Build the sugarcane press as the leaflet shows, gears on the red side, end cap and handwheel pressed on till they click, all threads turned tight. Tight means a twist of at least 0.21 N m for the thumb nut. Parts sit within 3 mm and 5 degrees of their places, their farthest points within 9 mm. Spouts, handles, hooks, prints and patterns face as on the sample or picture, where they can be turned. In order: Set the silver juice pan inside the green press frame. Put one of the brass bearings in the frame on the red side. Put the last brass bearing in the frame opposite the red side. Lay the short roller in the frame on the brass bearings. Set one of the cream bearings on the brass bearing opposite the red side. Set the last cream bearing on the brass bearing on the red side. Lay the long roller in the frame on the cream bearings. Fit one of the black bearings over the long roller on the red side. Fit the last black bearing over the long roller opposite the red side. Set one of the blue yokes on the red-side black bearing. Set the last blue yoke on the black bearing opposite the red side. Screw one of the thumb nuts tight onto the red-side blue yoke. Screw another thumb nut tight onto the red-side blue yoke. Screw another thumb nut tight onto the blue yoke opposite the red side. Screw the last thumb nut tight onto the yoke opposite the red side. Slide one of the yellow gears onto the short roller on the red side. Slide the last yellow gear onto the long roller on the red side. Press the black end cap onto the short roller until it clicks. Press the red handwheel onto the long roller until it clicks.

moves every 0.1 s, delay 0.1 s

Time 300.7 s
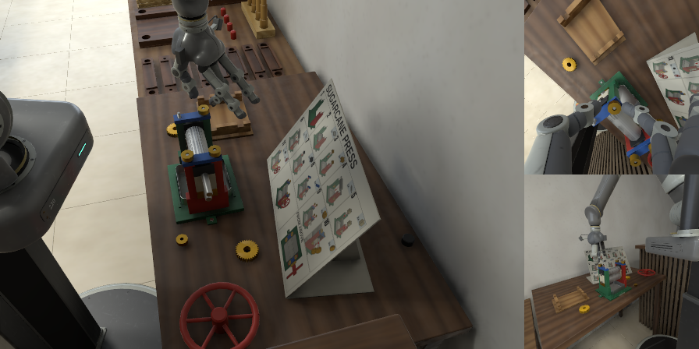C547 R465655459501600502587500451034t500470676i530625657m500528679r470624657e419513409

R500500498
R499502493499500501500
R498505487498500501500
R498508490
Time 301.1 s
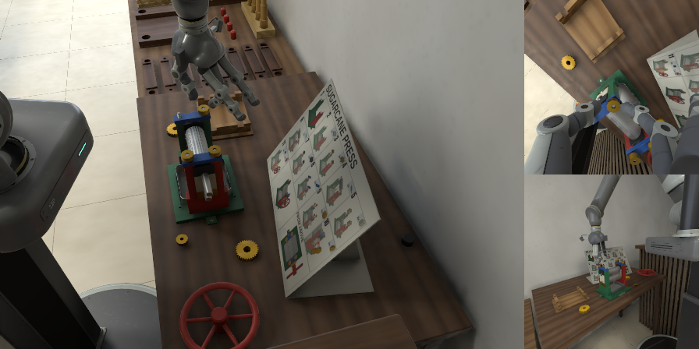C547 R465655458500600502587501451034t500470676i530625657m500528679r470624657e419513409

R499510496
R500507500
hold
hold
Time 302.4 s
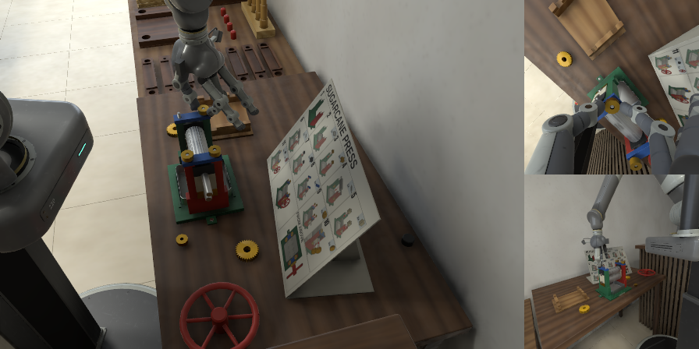C547 R464660455500600500587500451024t500476676i530625657m500523678r470624657e421514411

R500500500500504500500t500528486m500456476r500493506
R500499500500522500500i500492506r500492506
R500499500500540500500i500492506r500492506
R500499500500548500500i500492506r500492506
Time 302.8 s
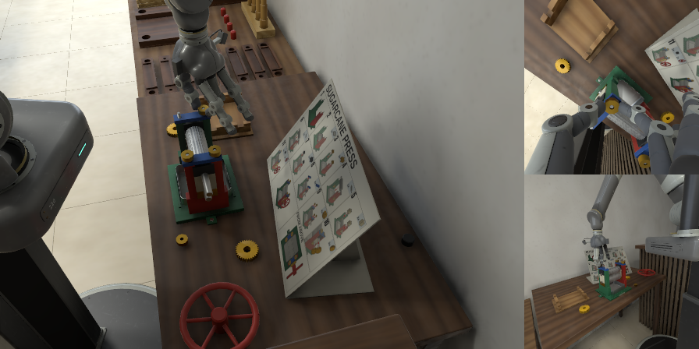C547 R464660455500600500574500433020t500478675i530616664m500521678r470616664e420514411

R503499502500550500500t500527487i500492505r500492505
R505499503500551500500i500492505m500459478r500492505
R507499502500551499500i500492505m500459477r500493504
R510498502500551498500i500492505m500462479r500493504
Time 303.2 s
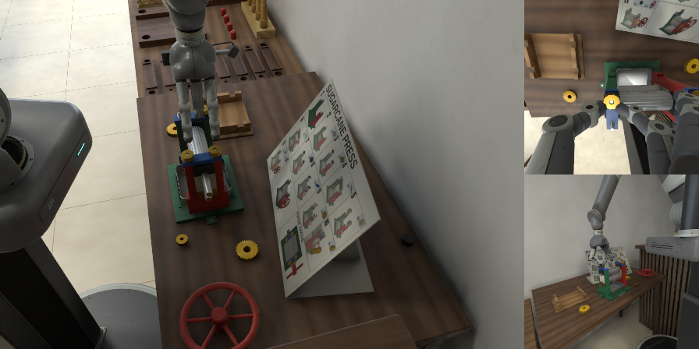C547 R462660455498600500509500400013t500480674i530607670m500516676r470606671e414515416

R511499501500551498500t500525488i500492504m500463479r500494503
R512499498500550498500i500495502r500495503
R514499495500550499500i500497501m500469481r500496502
R515499493499551499500i500496502m500470482r500496502
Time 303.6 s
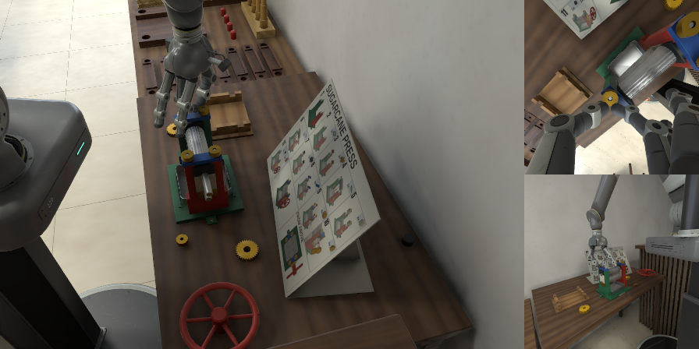C547 R461660458499600500439500421000t500485673i530598675m500506673r470600674e407517421

R515501490499548499500t500520491m500472484r500498501
R513502487499530498500i500497501r500498501
R512502484498512498500
R512502483m500470483r500499500
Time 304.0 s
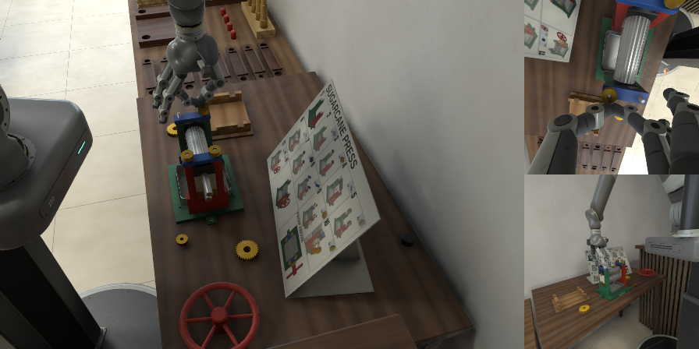C547 R462659460499600502407500464000t500490671i530594676m500506673r470597676e402519426

Rt500490504i500530481m500506505r500528481
Rm500504505
Rm500503504
Ri500509493m500498501
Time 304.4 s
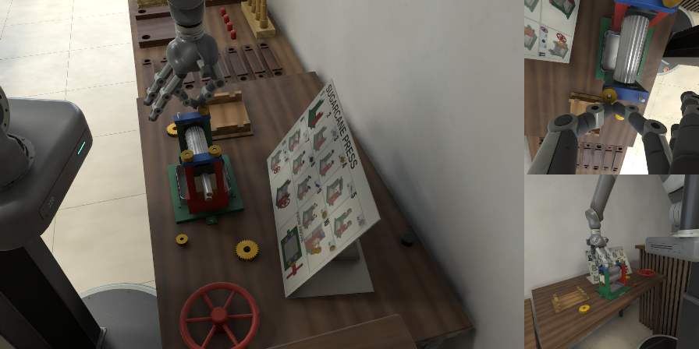C547 R462659460499600502407500464000t500490671i530620661m500511678r470620661e402520426

R511502482m500495500
Rt500501501i500498501m500484493r500498502
Rt500509497i500495504m500473485r500493506
Rt500505498i500499501m500480488r500494505
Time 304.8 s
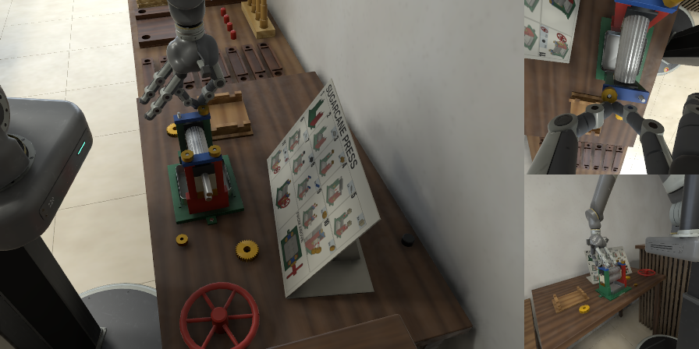C547 R462659460499600502407500464000t500491672i530621660m500508678r470624658e401520426

Rt500493502i500505496m500498496r500499500
R510502482t500481504i500508493m500516500r500505496
Rt500477504i500505496m500520501r500506495
Rt500474505i500503497m500517502
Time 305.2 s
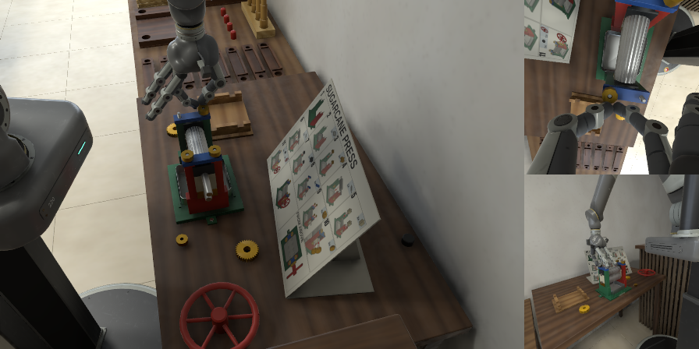C547 R462660460499600502407500464002t500490671i530623659m500515677r470623659e402520426

Rt500473506m500509501
Rt500472507r500502498
Rt500476505
Rt500497501
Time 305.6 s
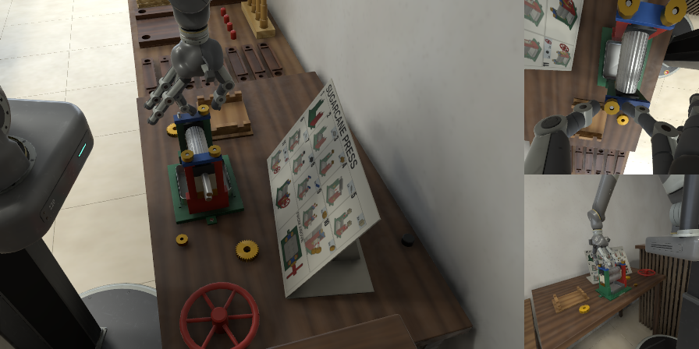C547 R466660455500600500406500466040t500465676i530625657m500528678r470623659e402520426

R496500503t500507499m500499500
R498500501500499500500t500511499
hold
R501500499
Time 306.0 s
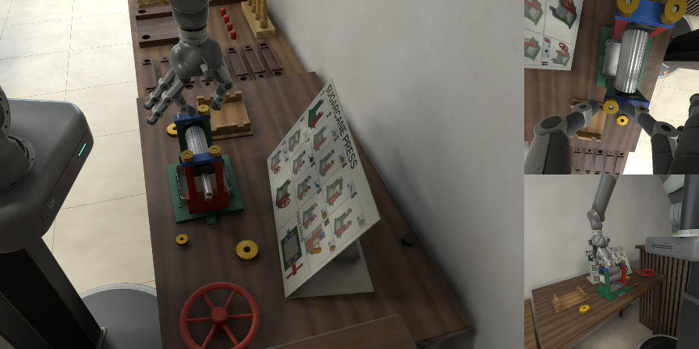C547 R464660455500600500406500465036t500468676i530625657m500527678r470623659e402520426

Rr500502498
R500499499r500503497
hold
R500499500
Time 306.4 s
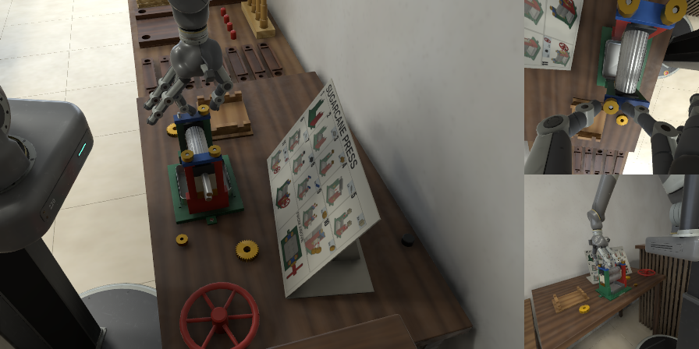C547 R464660455500600500406500465033t500470676i530625657m500527678r470622659e402520426

hold
R500500500500485500500
R500501499500463500500
R501500499500451500500
R501500499500448500500
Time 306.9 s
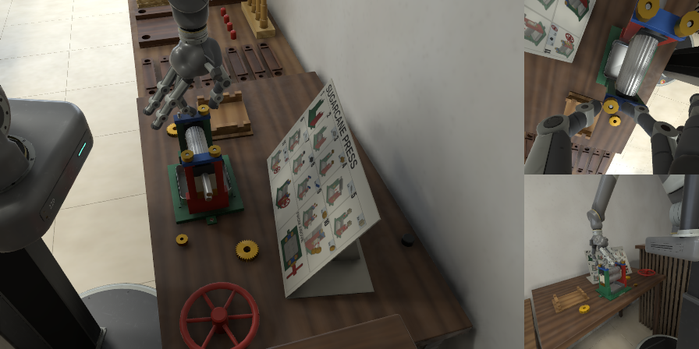C547 R464660455500600500419500441033t500470676i530625657m500527678r470622659e405519424

R500500500500447500500
R499500500500448500500
R500499501500448500500
R500500500500448501500
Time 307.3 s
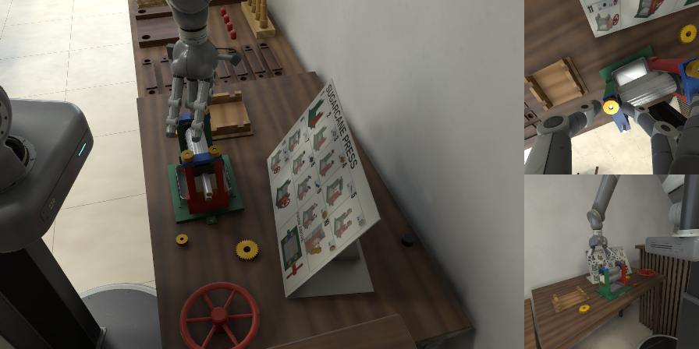C547 R464660455500600500476500403033t500470676i530625657m500527678r470622659e411516418

R500500500500448501500
R500500500500448500500
R500500499501448500500
R499500499500448501500
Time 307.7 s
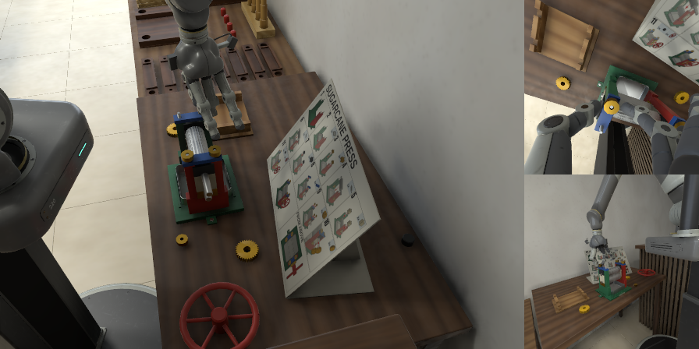C547 R465660456500600500562499421033t500470676i530625657m500527678r470622659e418515413

R500499500500448501500
R500499500500448500500
R500500499500448500500
R500500500500448500500
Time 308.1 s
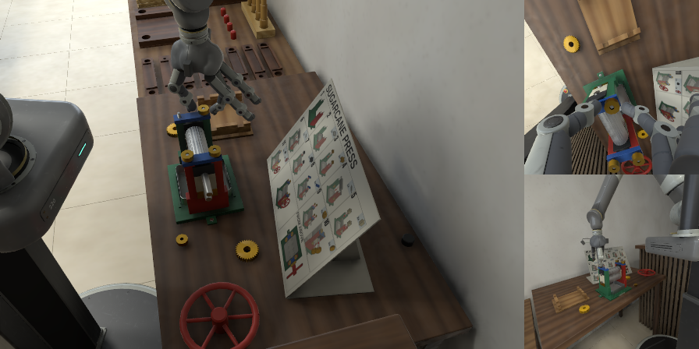C547 R464660455500600500599500490033t500470676i530625657m500527678r470622659e424514408

R500500500500449501500
R500500500500448501500
R500500500500448500500
R500500499500448500500
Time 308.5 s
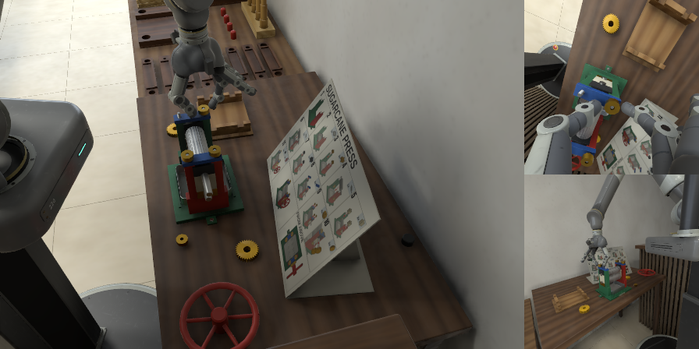C547 R464660455500600500583500556033t500470676i530625657m500527678r470622659e429514404

R500500499500448501500
R500500500500448501500
R500500500500448500500
R500500500500448500500
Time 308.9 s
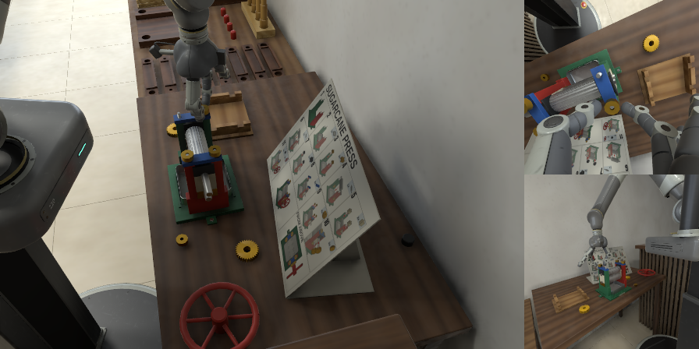C547 R464660455500600500506500600033t500470676i530625657m500527678r470622659e435515399

R500500500500448500500
R500500500500449500500
R500500499500448501500
R500500500500448501500
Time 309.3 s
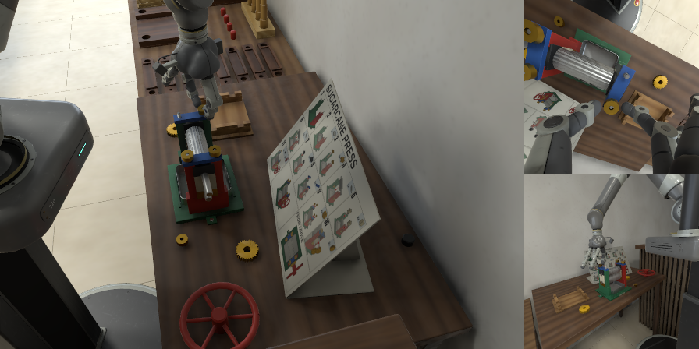C547 R464660455500600500433500574033t500470676i530625657m500527678r470622659e440516395

R501500500501448500500
R500500500501449500500e510504492
R499500500500464500500
R500500500500485500500
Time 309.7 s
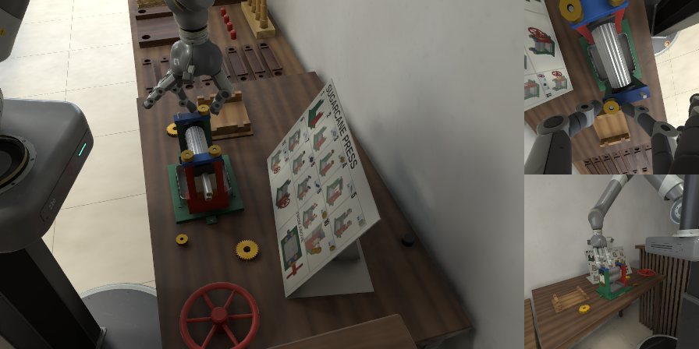C547 R464660455500600500400500504033t500470676i530625657m500527678r470622659e446518390

hold
hold
Rt500502500m500498500r500502498
Rt500506500m500495500
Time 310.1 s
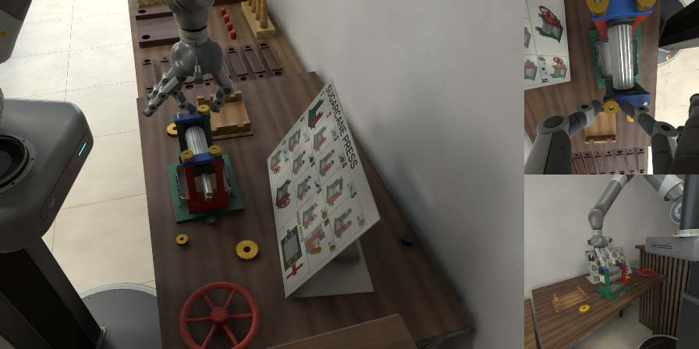C547 R465660455500600500400500490033t500470676i530625657m500527678r470622659e447519390

hold
Rt500506500m500495500r500503497
Rt500501500m500495500
Rt500508497i500498502m500489496r500502498
R499501500t500519492i500493506m500473488r500499500
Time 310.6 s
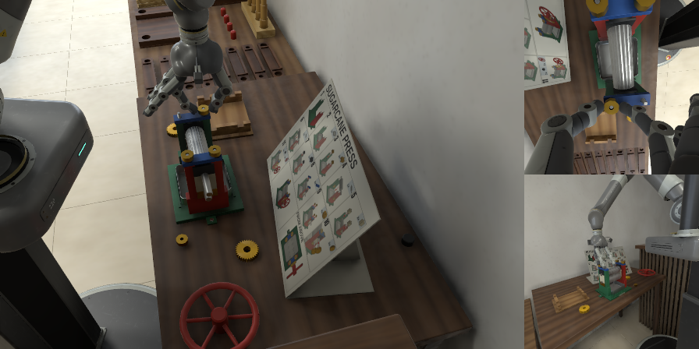C547 R465660455500600500400500491025t500475677i530625657m500522679r470621660e447519390

Rt500529487m500460479r500496503
Rt500529486i500492506m500459478r500494505
Rt500529487i500492506m500459478r500495504
R499499500i500492506r500496503
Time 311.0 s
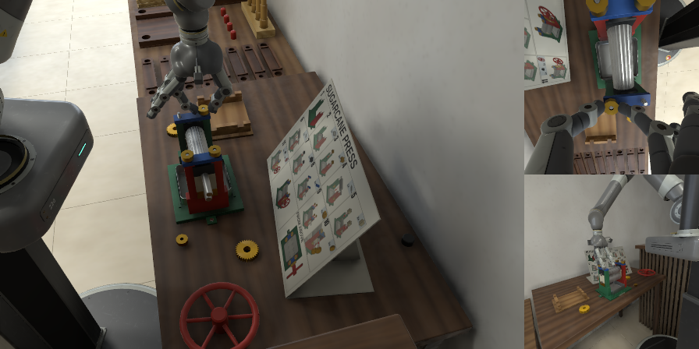C547 R465660455500600500400500490021t500476675i530618663m500520677r470614666e447519390

Ri500492505
Ri500492505r500497502
Ri500492505
Ri500492505r500498501
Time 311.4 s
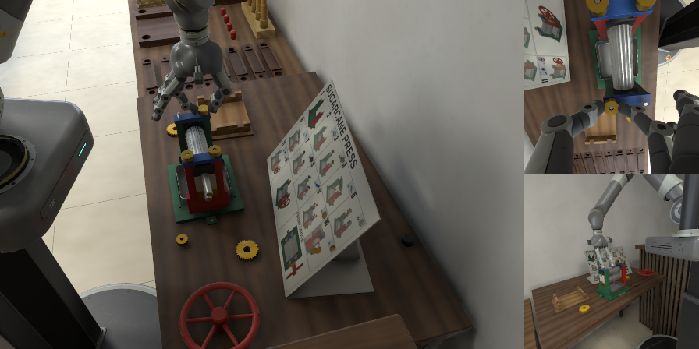C547 R465660455500600500400500490021t500476675i530608669m500520677r470610669e447519390

R499499500500501500500i500492505
R499499500500517500500i500494503r500498501
R499499500500538500500r500496502
R499499500500550499500
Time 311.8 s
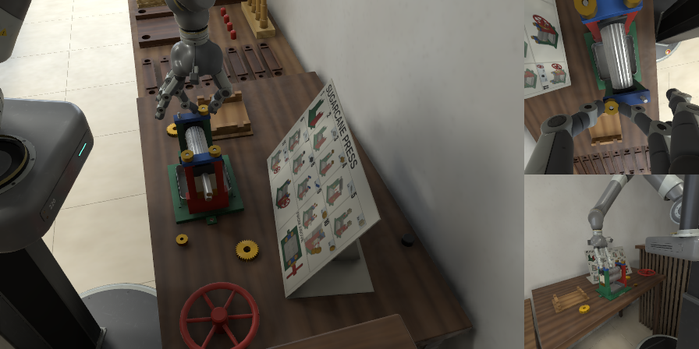C547 R465660455499600500400499508021t500476675i530598675m500520677r470607671e446519390

R500498501500552499500i500498501r500496502
R500499501500553500500i500497501r500495502
R500499500500553500500
R500499501500553500500r500495502
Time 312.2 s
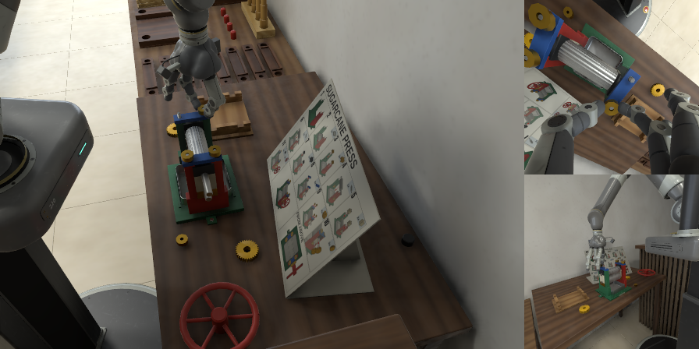C547 R464660455499600500435500576019t500478675i530595676m500519677r470601674e441516395

R504499502500554499500r500495502
R506500502500554499500
R509499502500553499500
R511499500500553499500
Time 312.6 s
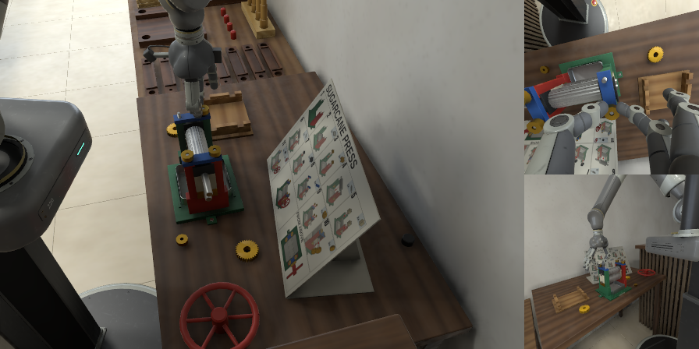C547 R462660455499600499500501600012t500482674i530594676m500518677r470596676e435515399

R512500498500554499500
R513500495500554498500
R514500492500553498500t500515493m500467480
R513500488500554499500t500515494m500467480
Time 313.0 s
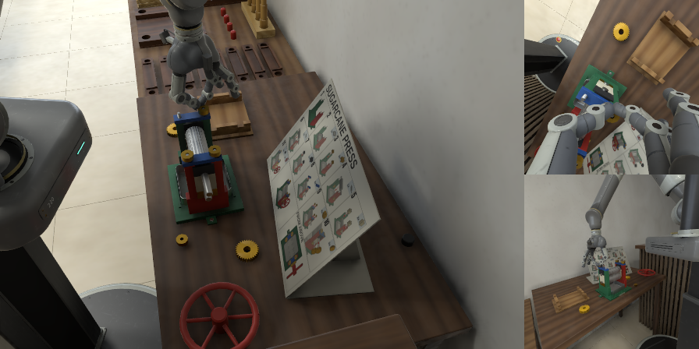C547 R461660459499600500578500563000t500494669i530594676m500508674r470595676e429514404

R511500484499554500500
R509502483498554500500t500515494m500471483
R509503481498554500500t500517493m500470482
R507504479498554500500t500495505i500530480m500504505r500530481
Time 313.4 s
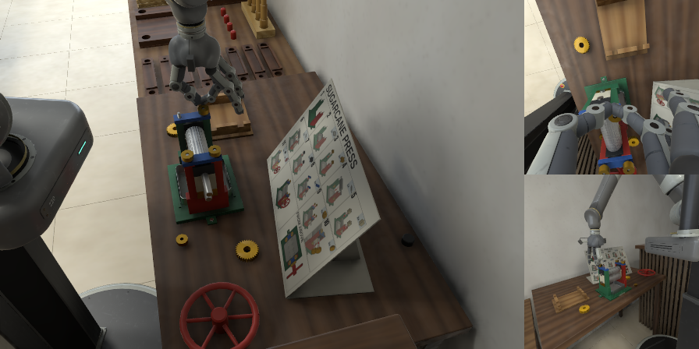C547 R463659461500600502599501488000t500491671i530594676m500505674r470595676e424514408

R504504478497554501500m500503504
R502505478497542501500i500525483m500503504
R499506478497520501500t500503501
R495505480
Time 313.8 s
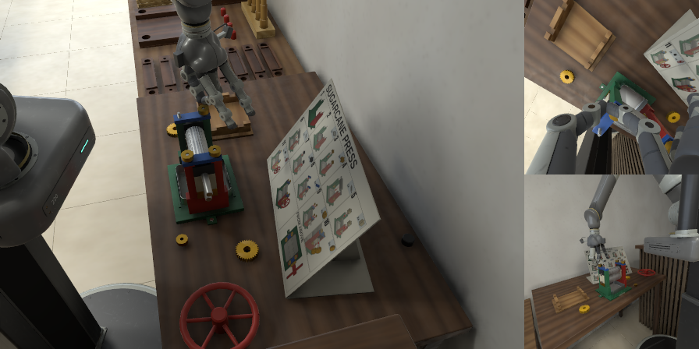C547 R466659460501600502571501430000t500481677i530624657m500499674r470624658e420514411

R494505480497501501500t500508499
Rm500510504
hold
R499499497500500500500m500511504
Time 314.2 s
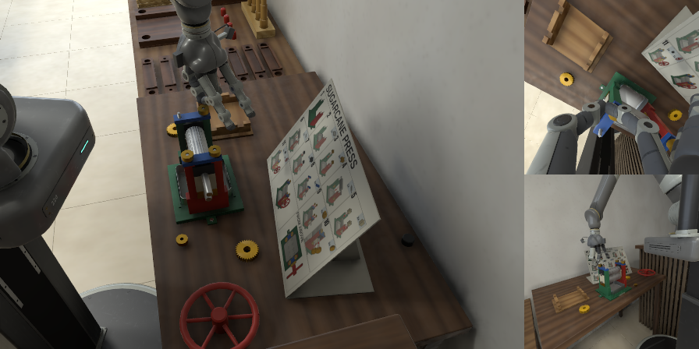C547 R466659460501600503570501428000t500480678i530625656m500498674r470625657e419514411

hold
Rt500507496i500499501m500502500
Rt500516491i500494505m500485491r500497503
Rt500525485i500493506m500472480r500493506
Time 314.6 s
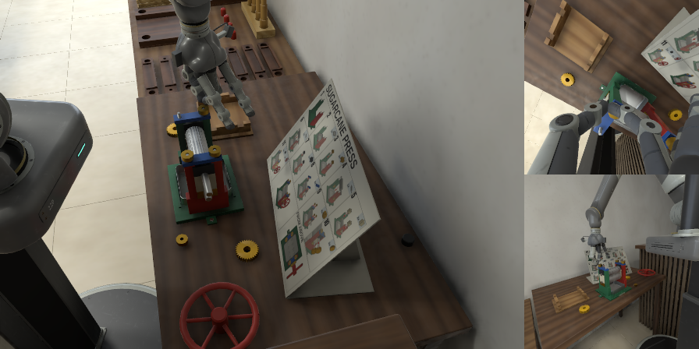C547 R466658460502600504569502428000t500484677i530625657m500502675r470625657e419514411

Rt500521488i500493506m500476484r500491508
Rt500514492i500492506m500484490r500492506
Rt500508495i500492506m500493496r500492506
Rt500493501i500498501m500513505r500494504
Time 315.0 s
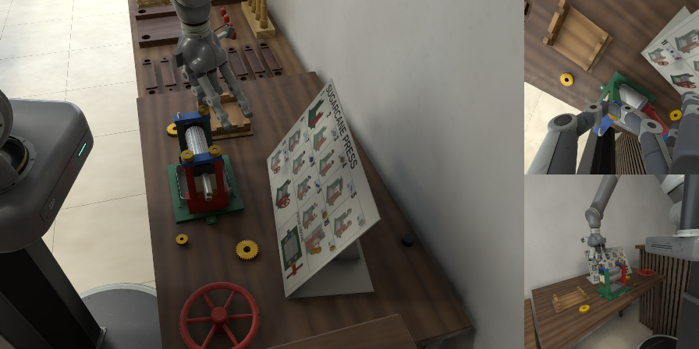C547 R466658460501600503569501428000t500485675i530617663m500502674r470616664e419514412

Rt500496501i500511491m500510505r500513489
Rt500496501m500510505r500516487
Rt500498500
Rt500499500m500508504
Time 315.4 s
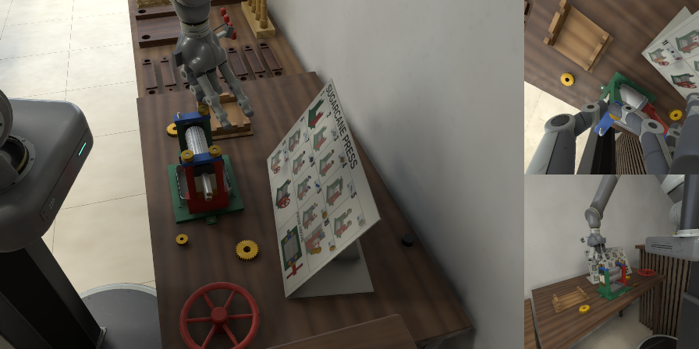C547 R466658460501600503570501428000t500481676i530622660m500504674r470615665e419514412

R500502496t500501500m500507504
Rt500498500m500508503
Rt500510495i500496504m500492495r500502498
Rt500521490i500493506m500478486r500498501
